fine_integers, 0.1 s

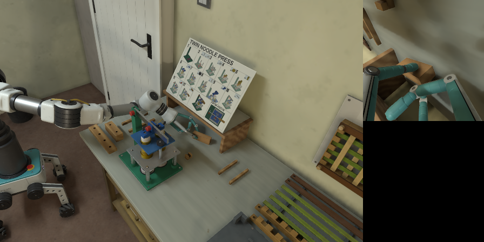R 938 -541 18, 63 -48 -61, 29 88 -39, 42, tips 0 -18 199, -38 -22 123, -18 10 201. Base. Camera 428 -1380 929, 35 68 -64, 90 -43 4
93758,-54110,1784,1547,23015,-6231,4233,0,-1831,19942,-3754,-2228,12270,-1811,1011,20087,0,0,0

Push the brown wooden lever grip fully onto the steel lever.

89966,-53604,1916,2751,24013,-6166,2764,0,-1396,19815,-3795,-2227,12314,-1240,387,19888,-8,16,1
